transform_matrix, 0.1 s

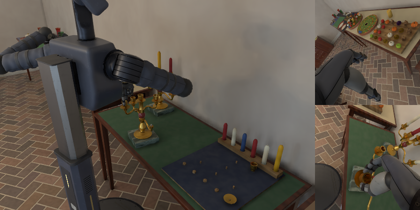R 260 45 270, -18 -18 -97, 69 67 -25, 26, tips 16 27 125, 24 67 125, 7 68 125, -10 42 56, -22 41 51. L 199 579 423, 0 0 -100, -62 -78 0, 96, tips 15 12 123, 21 -106 124, 4 -106 125, -13 -107 122, -28 -104 102. Camera -570 -929 889, 67 59 -45, 65 -76 -3
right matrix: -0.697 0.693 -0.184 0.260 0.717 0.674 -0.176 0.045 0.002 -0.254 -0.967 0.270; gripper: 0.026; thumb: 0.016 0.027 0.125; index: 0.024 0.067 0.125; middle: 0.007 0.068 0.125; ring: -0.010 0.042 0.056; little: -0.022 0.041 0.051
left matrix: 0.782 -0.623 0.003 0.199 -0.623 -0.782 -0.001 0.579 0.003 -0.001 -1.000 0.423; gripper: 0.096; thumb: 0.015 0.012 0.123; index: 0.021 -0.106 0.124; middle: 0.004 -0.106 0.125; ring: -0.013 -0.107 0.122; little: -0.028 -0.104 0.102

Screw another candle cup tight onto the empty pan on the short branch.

right matrix: -0.715 0.676 -0.179 0.261 0.699 0.692 -0.181 0.044 0.002 -0.254 -0.967 0.270; gripper: 0.011; thumb: 0.016 0.031 0.125; index: 0.024 0.065 0.125; middle: 0.007 0.066 0.125
left matrix: 0.782 -0.623 0.002 0.200 -0.623 -0.782 -0.001 0.579 0.002 -0.001 -1.000 0.423
